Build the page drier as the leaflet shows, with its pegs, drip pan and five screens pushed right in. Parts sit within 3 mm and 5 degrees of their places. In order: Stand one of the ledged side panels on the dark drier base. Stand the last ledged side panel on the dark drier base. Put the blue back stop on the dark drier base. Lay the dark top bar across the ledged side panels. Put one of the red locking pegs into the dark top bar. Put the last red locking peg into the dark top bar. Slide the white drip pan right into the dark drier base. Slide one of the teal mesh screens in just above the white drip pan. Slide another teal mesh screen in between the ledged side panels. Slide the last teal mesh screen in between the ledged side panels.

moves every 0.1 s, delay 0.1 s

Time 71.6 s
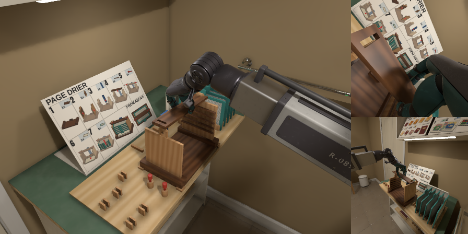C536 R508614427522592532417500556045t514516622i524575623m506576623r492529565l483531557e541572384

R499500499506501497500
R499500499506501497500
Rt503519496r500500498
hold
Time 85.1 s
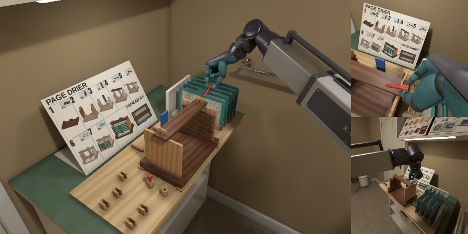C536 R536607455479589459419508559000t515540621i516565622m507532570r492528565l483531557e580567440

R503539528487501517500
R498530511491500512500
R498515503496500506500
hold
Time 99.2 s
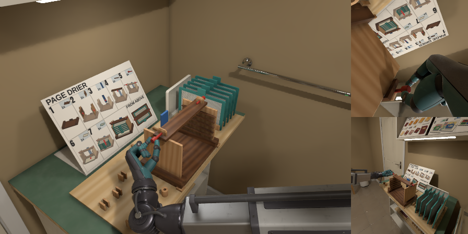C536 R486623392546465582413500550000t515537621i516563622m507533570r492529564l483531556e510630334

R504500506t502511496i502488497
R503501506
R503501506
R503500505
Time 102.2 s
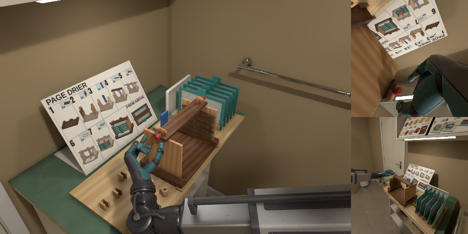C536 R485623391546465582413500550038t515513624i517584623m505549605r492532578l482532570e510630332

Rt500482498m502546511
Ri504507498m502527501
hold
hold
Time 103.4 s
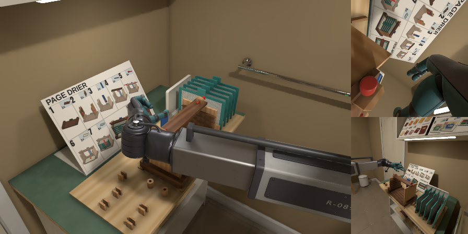C536 R485609421558521579419508557065t515508622i524589623m506587623r492532578l482532570e504596355

R509503573479501514500t500506500i500490500m500489500
R510506573480501514500t500505500i500492500m500489500
R512509573482500514500t500505500i500494500m500489500
R513511572483499514500t500506500i500493500m500494500
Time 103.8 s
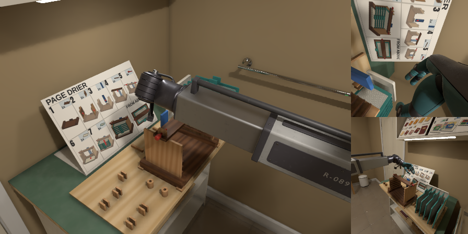C536 R489612453551557564418510556042t515516622i524576623m506572623r492532578l482532570e508581394

R515513572485499514500t500507500i500492500m500496500
R516514572486499515500t500508500i500493500
R517516571486499515500t500503500
R517518568486499515500t500505500
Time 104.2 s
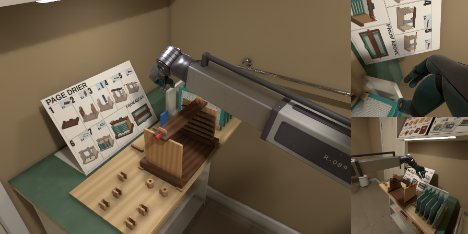C536 R494619482537578550416505554029t515524622i524568623m506568623r492532578l482532570e519579427

R514520556486499514500
R511521540488499512500
R507514522493499508500
hold
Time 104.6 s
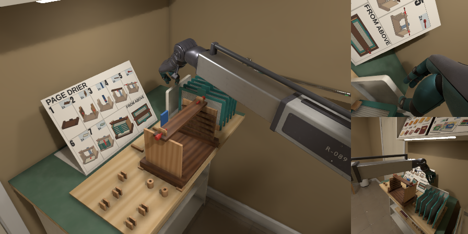C536 R498626499523590537415500552026t515527623i524567623m506568623r492532578l482532570e528582449

hold
R500501499
R500501500
hold
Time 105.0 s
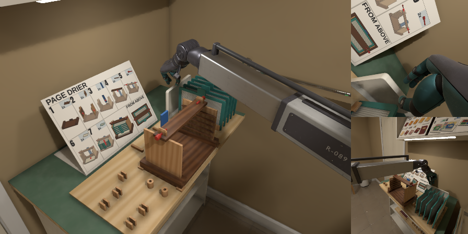C536 R498626499522590537415500552025t516527623i524567623m506568623r492532578l482532570e528582449

R500501500
R500501499499500500500
hold
hold
hold
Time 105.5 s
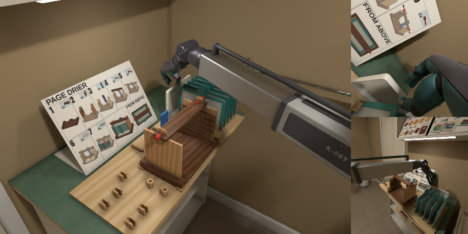C536 R498627498522591536415500552025t516527623i524567623m506568623r492532578l482532570e528582449

R500511502
R499521503
R497525504
R495521504
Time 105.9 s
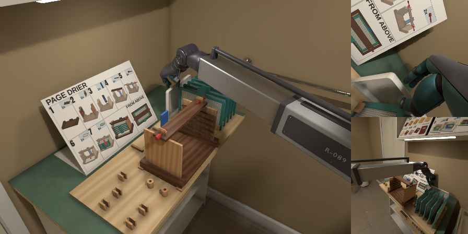C536 R498633499522591536415500552025t516527623i524567623m506568623r492532578l482532570e528588450

R496513503
hold
hold
Rt499503499i500495499m500497499
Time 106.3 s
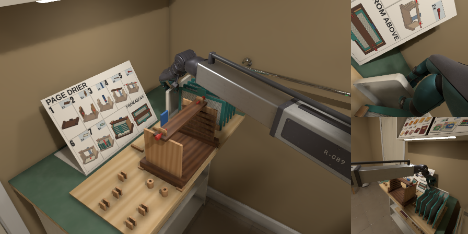C536 R497637500522591536415500552025t516527623i524567623m506568623r492532578l482532570e527591451

Rt499506500i500492499m500494500
R500500500
Rt500505500m500495500
Rt500505500i500497500m500494500
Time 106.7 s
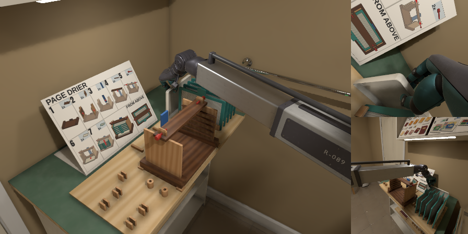C536 R497637500522591536415500552014t515532622i524560622m506563623r492532578l482532570e527591451

Rt500505500i500496499m500494500
Rt500505500i500496499m500494500
Rt500505500i500496499m500494500
Rt500501499m500494499
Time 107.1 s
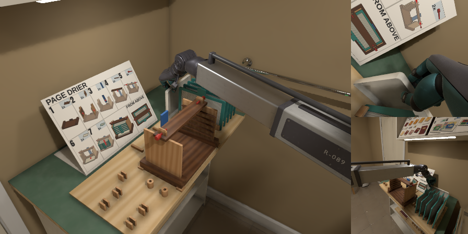C536 R497637500522591536415500552004t515537623i524556621m506556624r492532578l482532570e527591451

Rt500503498i500501500m500498498
Rt501509496i499498499m499496497r500499498l501500499
Rt502514495i499497499m499495497r500499496l501499496
Rt501513495i499495499m499494497l502499496
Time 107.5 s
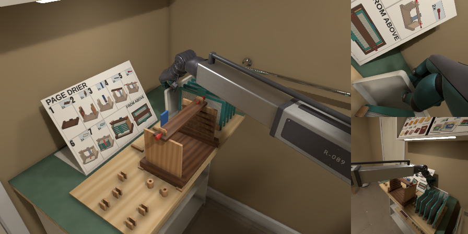C536 R497637500522591536415500552001t515540621i523556621m506555623r492531577l482532569e527591451

Ri499495499m500493497r500499496l502499496
Rt501510496i499494498r500499496l502500496
Rr500499496l501499496
Rr500499496l501499496
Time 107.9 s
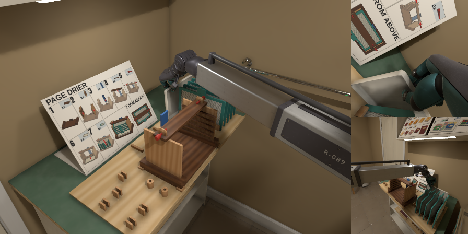C536 R497637500522591536415500552000t515540621i523555621m507555623r492530573l484531564e527591451

Rr500499496l500499496
hold
R500499500r500499496
Rr500499496l501501498
R501499500
Rr500500496l500501499
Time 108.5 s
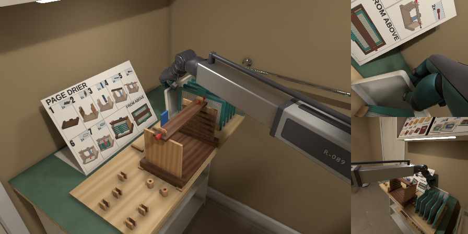C536 R497637500522591536415500552000t515540621i524555621m507555623r492528568l483530559e527591451

hold
hold
R497484502
R495468504r500501497l501500500
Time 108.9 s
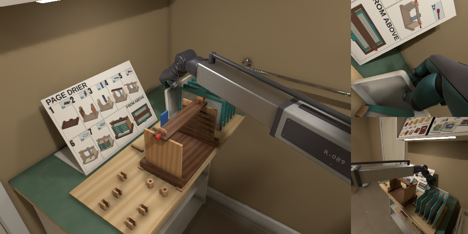C536 R497636500522591536415500552000t515540621i524555621m507555623r492528565l483531557e527591451

R494457505
R495453504
R496448502
R499445501
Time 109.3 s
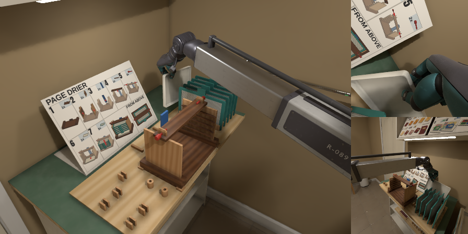C536 R495618501522591536415500552000t515540621i524555621m507555623r493529564l483531556e525577452

R501444499
R503445497
R507447490
R512449484
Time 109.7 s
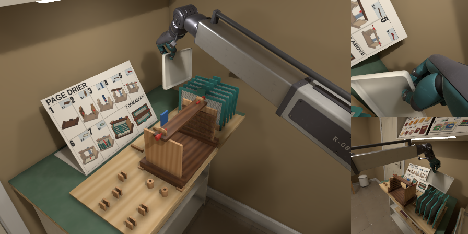C536 R496593500522591536415500552000t515540621i524555621m507555623r493529564l483531556e526552451

R514455482
R511465485
R506480492
R502493498
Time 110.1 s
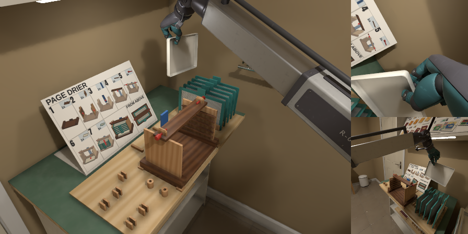C536 R500578493522591536415500552000t515540621i524555621m507555623r493529564l483531556e530540445

Rt500509497m499492496
hold
B499501500
B492505500
B479512500
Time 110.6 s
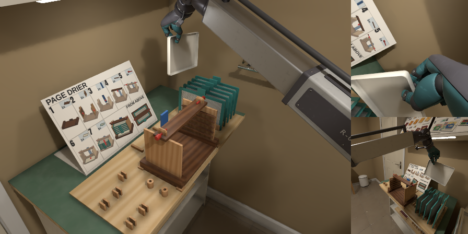C536 R500578493522591536415500552000t515540622i524555621m507554623r493529564l483531556e530539445

B466519500
B458524501
R501498497501500500500 B456525501
B461523501
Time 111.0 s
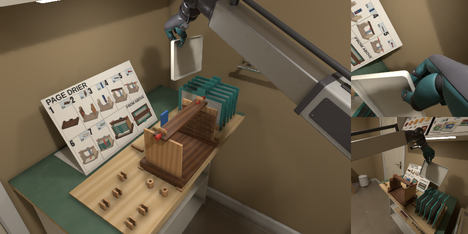C536 R505578480522591536415500552000t515540622i524555621m507554623r493529564l483531556e534539432

B470517500
B484509500
hold
hold
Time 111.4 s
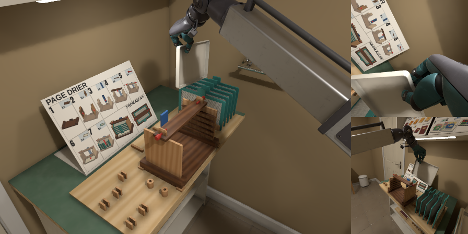C536 R509577465522590537414500552000t515540622i524555621m507554623r493529564l483531556e538540418

hold
hold
hold
hold
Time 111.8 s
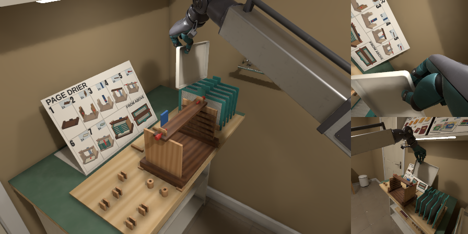C536 R509578466522590536414500552000t515540622i524555621m507554623r493529564l483531556e538540418

hold
R512494492495507499500
R525489483489514498500
R537492474484522498500
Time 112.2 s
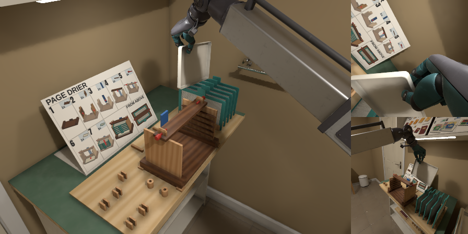C536 R514576462526593528420505559000t515540622i523555621m507554623r493529564l483531556e540536416

R544503469481528498500
R546518466480532499500
R545532466480533500500
R542543466481533501500
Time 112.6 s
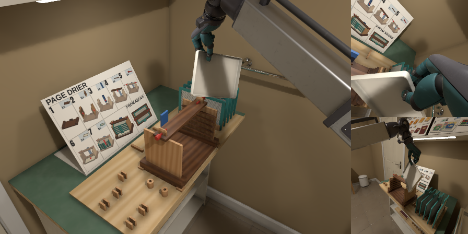C536 R530580449530595495446521581000t515540622i523555621m507554623r493529564l483531556e546534414

R539547467483533502500
R535547468484533502500
R532546471484534503500
R528542474485536504500
